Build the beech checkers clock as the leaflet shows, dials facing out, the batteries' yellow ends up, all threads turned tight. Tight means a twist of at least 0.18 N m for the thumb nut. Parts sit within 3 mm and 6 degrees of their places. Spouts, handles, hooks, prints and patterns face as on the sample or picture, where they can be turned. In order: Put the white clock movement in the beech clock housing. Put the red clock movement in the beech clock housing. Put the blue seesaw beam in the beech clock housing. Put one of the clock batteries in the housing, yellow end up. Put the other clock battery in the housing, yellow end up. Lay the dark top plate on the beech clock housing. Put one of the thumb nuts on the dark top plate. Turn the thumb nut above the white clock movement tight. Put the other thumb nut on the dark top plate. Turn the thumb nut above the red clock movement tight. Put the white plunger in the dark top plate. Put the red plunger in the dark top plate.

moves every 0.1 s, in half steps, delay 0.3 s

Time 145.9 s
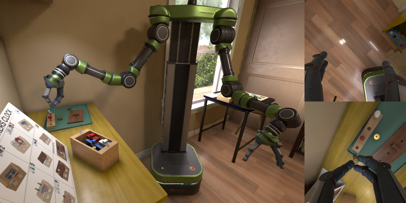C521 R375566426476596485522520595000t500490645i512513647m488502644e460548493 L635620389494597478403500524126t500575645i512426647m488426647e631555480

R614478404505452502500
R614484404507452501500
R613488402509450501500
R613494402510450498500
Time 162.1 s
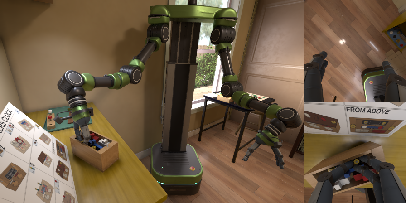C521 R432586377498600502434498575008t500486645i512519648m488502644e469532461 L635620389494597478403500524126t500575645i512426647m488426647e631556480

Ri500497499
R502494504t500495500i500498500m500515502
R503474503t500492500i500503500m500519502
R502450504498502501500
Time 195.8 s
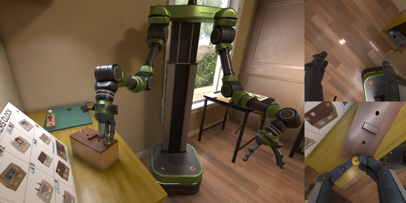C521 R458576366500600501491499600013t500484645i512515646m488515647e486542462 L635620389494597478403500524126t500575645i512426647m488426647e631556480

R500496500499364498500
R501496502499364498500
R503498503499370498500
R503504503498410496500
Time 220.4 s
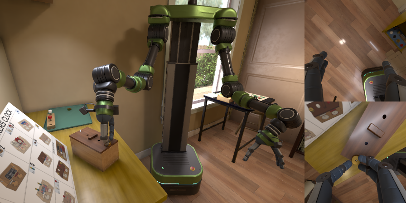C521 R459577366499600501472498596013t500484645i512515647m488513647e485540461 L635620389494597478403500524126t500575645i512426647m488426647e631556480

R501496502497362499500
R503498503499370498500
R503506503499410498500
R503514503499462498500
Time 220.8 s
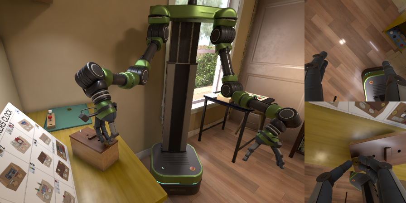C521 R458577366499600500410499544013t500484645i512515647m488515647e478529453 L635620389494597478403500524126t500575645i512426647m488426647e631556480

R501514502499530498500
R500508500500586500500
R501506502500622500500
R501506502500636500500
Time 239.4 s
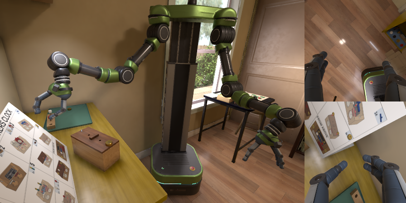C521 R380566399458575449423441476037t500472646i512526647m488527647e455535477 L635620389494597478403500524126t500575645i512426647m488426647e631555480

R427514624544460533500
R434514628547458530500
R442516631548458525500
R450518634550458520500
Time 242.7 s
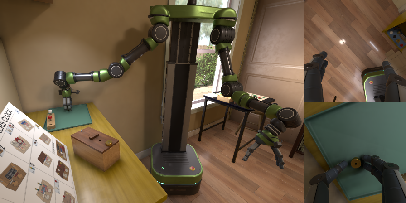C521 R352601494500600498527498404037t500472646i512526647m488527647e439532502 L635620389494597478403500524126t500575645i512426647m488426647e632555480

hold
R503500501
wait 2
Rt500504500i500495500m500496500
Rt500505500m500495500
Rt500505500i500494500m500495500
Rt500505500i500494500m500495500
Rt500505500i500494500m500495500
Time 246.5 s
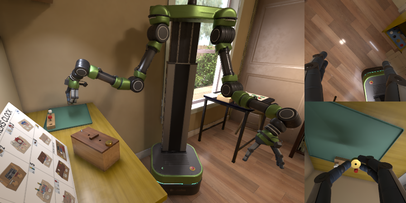C521 R378575457475596486581514444017t500482645i512514646m488516646e474557498 L635620389494597478403500524126t500575645i512426647m488426647e631555480

R584476380508444503500
R586478379508442503500
R585482377509442501500
R585486377511442500500
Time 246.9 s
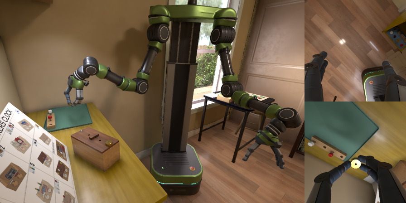C521 R393570435476595482595519475017t500482645i512514646m488516646e480557493 L635620389494597478403500524126t500575645i512426647m488426647e631555480

R582490376513442499500
R582498376516440496500
R579506380518440492500
R570516394522446491500
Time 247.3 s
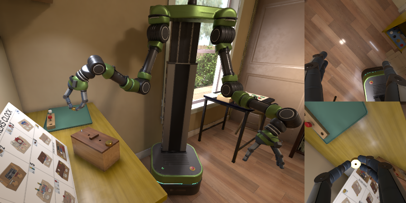C521 R408567413482597481597520510017t500482645i512514646m488516646e482555485 L635620389494597478403500524126t500575645i512426647m488426647e631555480

R557526413525452487500
R539530442523466488500
R521530467519478488500
R508520488511488491500
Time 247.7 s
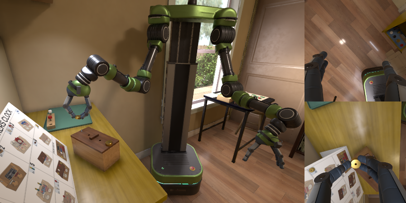C521 R423570391493599491587510549017t500482645i512514646m488516646e481549474 L635620389494597478403500524126t500575645i512426647m488426647e631555480

R504510498
hold
hold
R501498502
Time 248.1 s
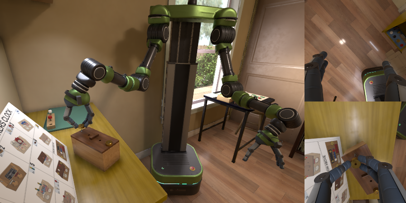C521 R425574386500600500582500558017t500482645i512514646m488516646e480545469 L635620389494597478403500524126t500575645i512426647m488426647e631556480

hold
R499500503
R496502506
R495506509
R494506511
R494506511
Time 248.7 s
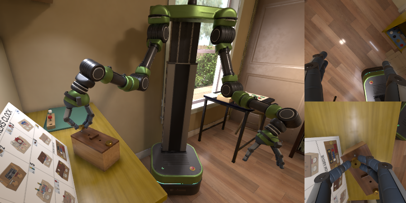C521 R425575386500600500581500558017t500482645i512514646m488516646e480545469 L635620389494597478403500524126t500575645i512426647m488426647e631556480

R494506511
R495508509
R498508505
R502510504
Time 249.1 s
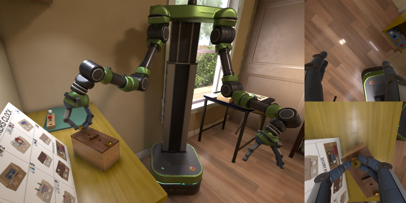C521 R424576388500600500581500558017t500482645i512514646m488516646e479546470 L635620389494597478403500524126t500575645i512426647m488426647e631556480

R501510502
R501510502
R501510502
R501508502
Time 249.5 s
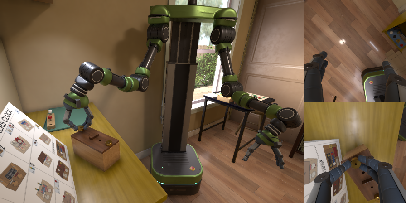C521 R424578389500600500581500558016t500482645i512514646m488516646e479546471 L635620389494597478403500524126t500575645i512426647m488426647e631555480

hold
R501498502
hold
hold
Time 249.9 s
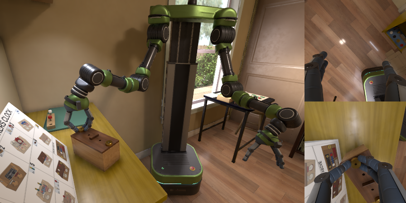C521 R424579389500600500581500558016t500482645i512514646m488516646e480546471 L635620389494597478403500524126t500575645i512426647m488426647e631555480

R501498502
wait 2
R500498500501510502500
R502496499500526500500t500508497
R502496499500558500500
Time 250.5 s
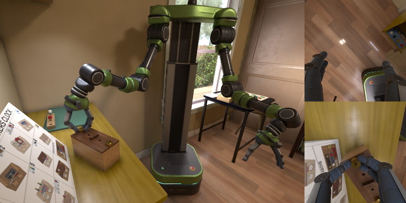C521 R424579389500600500581500558016t500482645i512514646m488516646e480546471 L635620389494597478403500524126t500575645i512426647m488426647e631555480

R500498500500590500500
R500498500500610500500
R500498500499618503500
R500496500499618503500
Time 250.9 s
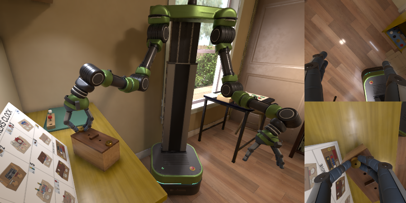C521 R424579389500600500592499539017t500482645i512514646m488516646e480544468 L635620389494597478403500524126t500575645i512426647m488426647e631555480

R500496500501620502500
R500498500500620500500
R501498502501614502500
R500496504501580502500
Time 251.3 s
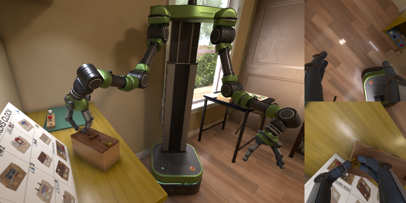C521 R424579389500600500596500471017t500482645i512514646m488516646e478536459 L635620389494597478403500524126t500575645i512426647m488426647e631555480

hold
hold
hold
hold
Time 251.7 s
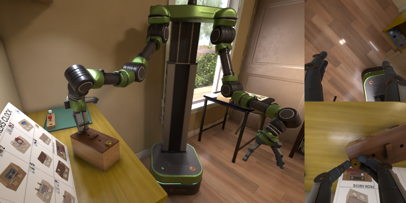C521 R424579388499600500563500423017t500482645i512514646m488516646e474526452 L635620389494597478403500524126t500575645i512426647m488426647e631556480

R499498503500498500500t500506498i500495498m500495498
R499496503500490500500t500502500i500498500m500498500
R498494501500452500500t500499500i500501500m500501500
R500492500500410500500t500498500i500501500m500501500
R501490502500378500500
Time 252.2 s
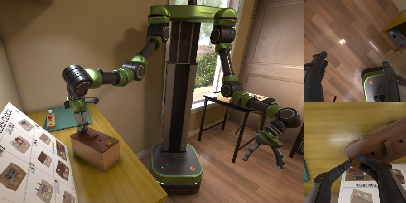C521 R424579388500600500563500422017t500481645i512515647m488517646e474526452 L635620389494597478403500524126t500575645i512426647m488426647e631556480

R502488504501368502500
R502488504501366502500
R501488502501366502500t500501500i500502500m500501500
R501488502499366503500i500504500
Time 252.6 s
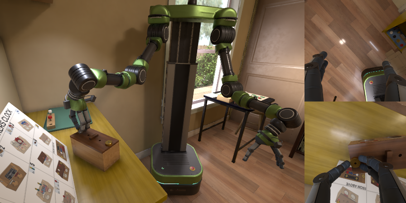C521 R423578388501600500596499474021t500480645i512516647m488518646e478537460 L635620389494597478403500524126t500575645i512426647m488426647e631556480

R499490503498372501500t500500501m500502501
R499492503498410501500
R499494503498454501500m500501500
Rt500499500
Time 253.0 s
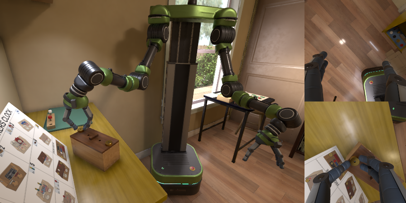C521 R424576388500600501586499552022t500480645i512519647m488519646e479545469 L635620389494597478403500524126t500575645i512426647m488426647e631556480

R501498502
hold
Rt500504500i500496500m500496500
Rt500504499i500497499m500498499
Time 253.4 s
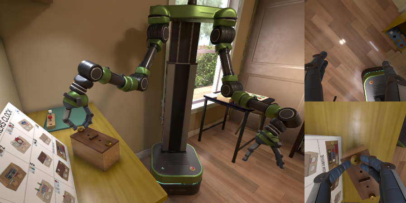C521 R423576388500600500573500568023t500479646i512520647m488519646e479546471 L635620389494597478403500524126t500575645i512426647m488426647e631555480

R502500504500502500500t500512496i500491497m500491497
R501502502t500502499i500498499m500498499
R501504502500500500500t500510496i500492497m500492498
R501508502t500497502i500501502m500501502
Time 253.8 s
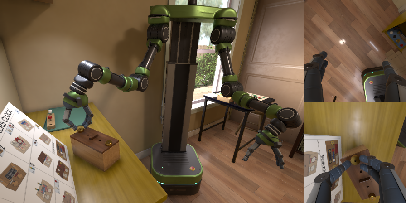C521 R423576388500600500574500568015t500484644i512516646m488516645e479546471 L635620389494597478403500524126t500575645i512426647m488426647e631555480

R501512502500506500500t500504499i500497500m500498500
R502510504500546500500t500495503i500503502m500503502
R502510504500590500500m500503502
R501510502500622500500t500496502i500505502m500504502
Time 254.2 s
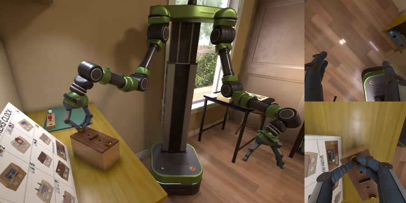C521 R423577388500600500574500567007t500488644i512512645m488512645e479546471 L635620389494597478403500524126t500575645i512426647m488426647e631555480

R501510502500634500500t500497501m500506503
R501510502501638502500t500496501i500501500
R499510503503638501500t500496502m500507504
R499510503503638501500t500496502m500508504
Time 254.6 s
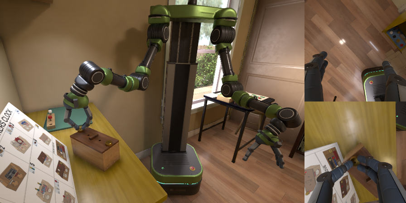C521 R424577388501600500598499522009t500486645i512514646m488511644e479542465 L635620389494597478403500524126t500575645i512426647m488426647e631555480

R497508503503630501500m500509505
R498498505503592501500t500498501m500510505
R498492505503542501500m500511505
R499492503502472499500t500500499m500511504
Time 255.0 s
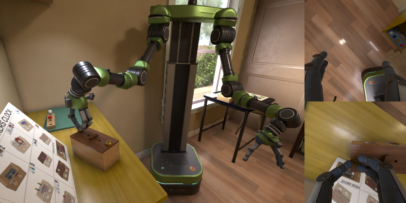C521 R424577388500600499582499443012t500483646i512515646m488510644e475529454 L635620389494597478403500524126t500575645i512426647m488426647e631555480

R501494502500414500500t500502499m500506502
R502492504500380500500m500497498
R500494506501368502500m500494498
R500496504501364502500m500495498
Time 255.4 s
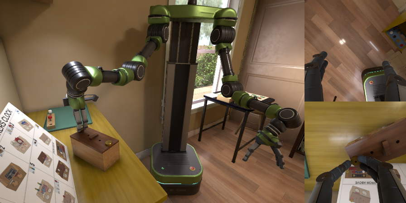C521 R423577388500600500572500431018t500482646i512515646m488520649e475529454 L635620389494597478403500524126t500575645i512426647m488426647e631556480

R499498503501364502500m500497499
R501498502499364503500
R501500502498372501500
R499508503498410501500
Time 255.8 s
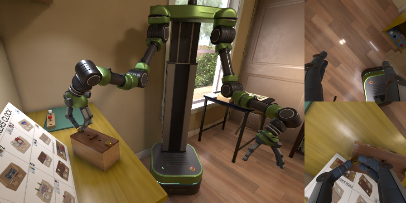C521 R424576388501600501600499503015t500484646i512515646m488516647e479541465 L635620389494597478403500524126t500575645i512426647m488426647e631556480

R499514503498460501500
R499514503498530501500
R502508504500586500500
R502504504500622500500
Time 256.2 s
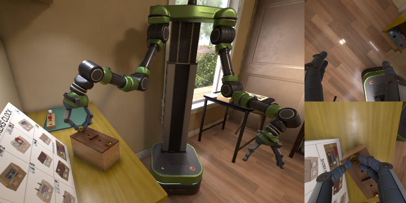C521 R423577388500600500576500565014t500484646i512515646m488515647e479546471 L635620389494597478403500524126t500575645i512426647m488426647e631555480

R502504504500636500500
R500504504500640500500
R500504506503640501500
R500504506503640501500t500501500
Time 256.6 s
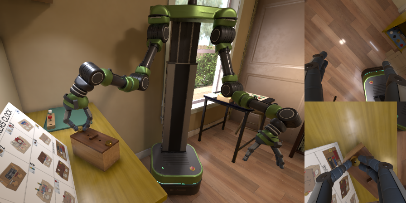C521 R423578388500600499597500522015t500483646i512515646m488515647e479542465 L635620389494597478403500524126t500575645i512426647m488426647e631555480

R502502506503632501500
R503492507503592501500i500500501
R502484506503542501500
R502486504502472499500
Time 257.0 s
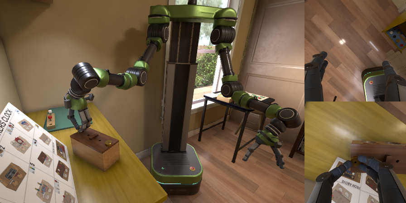C521 R423578388500600499582499443014t500484645i512515646m488515647e475529454 L635620389494597478403500524126t500575645i512426647m488426647e631555480

R501488502500414500500i500499500
R502494504500380500500
R500494504501368502500
R500496504501364502500
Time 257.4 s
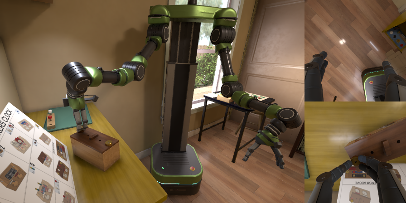C521 R423576388500600500572500431014t500484645i512515647m488515647e475529455 L635620389494597478403500524126t500575645i512426647m488426647e631556480

R499498503501364502500
R501498502501364502500
R501500502499372503500
R499508503498410501500
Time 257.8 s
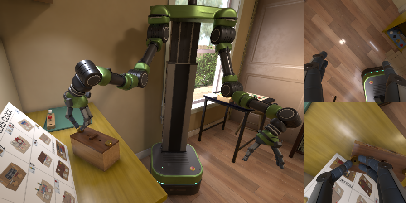C521 R424576388501600500600499503014t500484645i512515647m488515647e479541465 L635620389494597478403500524126t500575645i512426647m488426647e631556480

R499514503498460501500
R499514503500530500500
R502508504500586500500
R502506504500622500500
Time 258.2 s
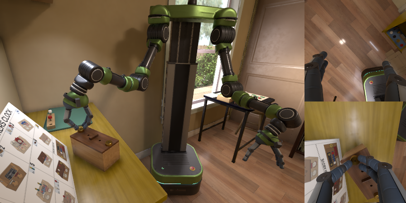C521 R423577388500600500576500565014t500484645i512515647m488515647e479546471 L635620389494597478403500524126t500575645i512426647m488426647e631555480

R502504504500636500500
R502504504500640500500
R500504506501640502500i500500499
R500504506503640501500
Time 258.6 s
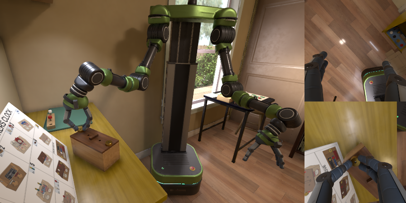C521 R423578388501600500599499512014t500484645i512515647m488515647e479542465 L635620389494597478403500524126t500575645i512426647m488426647e631555480

R502504506503632501500
R500502506503594501500
hold
hold
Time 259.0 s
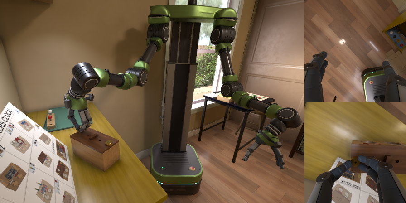C521 R423578388500600499582499443014t500484645i512515646m488515647e475529455 L635620389494597478403500524126t500575645i512426647m488426647e631555480

hold
Ri500499500
hold
R502492504
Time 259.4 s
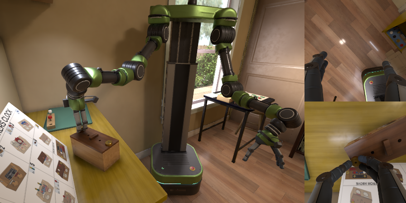C521 R423578388500600500562500421014t500484645i512515646m488515647e473525452 L635620389494597478403500524126t500575645i512426647m488426647e631556480

R502484504500494500500m500498499
R501484502500456500500i500499500
R501490502500412500500m500499500
R501494502501380502500
R499496503501368502500m500501500
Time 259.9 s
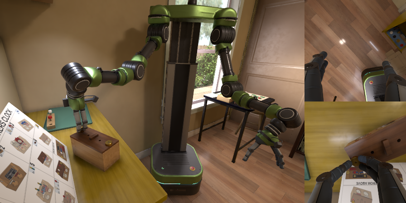C521 R423577388500600500564500423014t500484645i512515646m488515646e474527453 L635620389494597478403500524126t500575645i512426647m488426647e631556480

R499496503501364502500
R499498503501364502500
R501498502499364503500
R501500502499372503500
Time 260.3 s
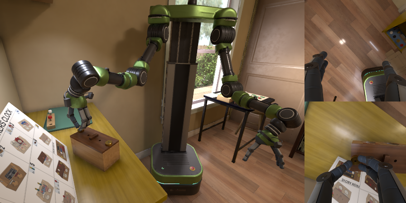C521 R423576388501600500598499482013t500484645i512514646m488514646e479539462 L635620389494597478403500524126t500575645i512426647m488426647e631556480

R499508503498410501500
R499516503498460501500
R499514503500530500500
R502508504500586500500
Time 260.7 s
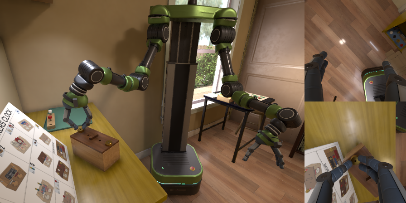C521 R423577388500600501578500563013t500484645i512514646m488515646e479545470 L635620389494597478403500524126t500575645i512426647m488426647e631556480

R502504504500622500500
R502504504500636500500m500499501
R502504504500640500500i500501501
R502504504501640502500
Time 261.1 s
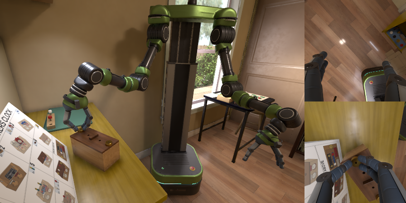C521 R423578388500600500591500541014t500484646i512514646m488515646e479543467 L635620389494597478403500524126t500575645i512426647m488426647e631555480

R502504504503640501500
R502502504503632501500
R500494504503594501500i500502501
R500486504503542501500
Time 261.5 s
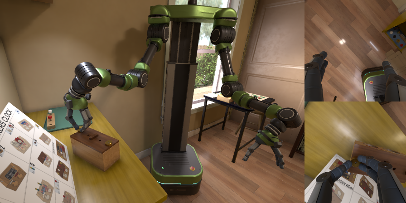C521 R423578388501600499588499452014t500484646i512514646m488515647e477533457 L635620389494597478403500524126t500575645i512426647m488426647e631555480

R499486503503472501500
R501488502501414502500
R502492504500380500500i500500499
R502494504501368502500i500499499
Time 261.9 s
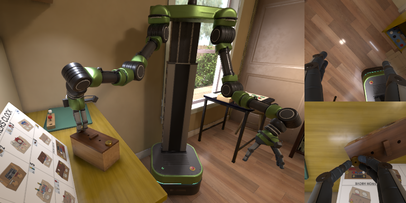C521 R423577388500600500567500426014t500484646i512515647m488515647e474526453 L635620389494597478403500524126t500575645i512426647m488426647e631556480

R500496504501364502500
R499498503499364503500
R499498503499364503500
R501500502499372503500
